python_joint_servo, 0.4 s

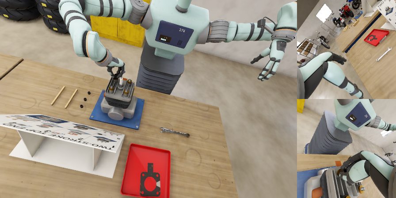R joints 90 74 -73 93 -79 108 55, 453 -232 227, 0 0 -100, -63 78 0, 4, tips 14 29 104, 20 48 105, 5 45 105. L joints 135 112 -88 127 -111 100 -167, 391 329 397, 0 0 -100, -100 0 0, 81, tips 13 10 103, 18 -89 104, 3 -90 105. Torso joints 212. Base. Camera 871 -115 665, -60 8 -79, -14 97 20
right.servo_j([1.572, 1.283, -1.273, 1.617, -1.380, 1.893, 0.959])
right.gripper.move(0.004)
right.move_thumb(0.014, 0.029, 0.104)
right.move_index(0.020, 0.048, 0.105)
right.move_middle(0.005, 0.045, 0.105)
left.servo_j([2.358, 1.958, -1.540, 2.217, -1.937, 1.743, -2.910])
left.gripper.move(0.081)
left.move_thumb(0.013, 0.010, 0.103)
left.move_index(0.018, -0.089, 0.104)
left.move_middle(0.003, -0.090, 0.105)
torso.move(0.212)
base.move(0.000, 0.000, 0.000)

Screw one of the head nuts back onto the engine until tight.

right.servo_j([1.385, 1.558, -1.148, 1.934, -1.199, 1.148, 1.965])
right.gripper.move(0.000)
right.move_thumb(0.014, 0.040, 0.100)
right.move_index(0.019, 0.043, 0.104)
right.move_middle(0.005, 0.042, 0.104)
left.servo_j([2.352, 1.956, -1.546, 2.217, -1.938, 1.733, -2.905])
torso.move(0.213)
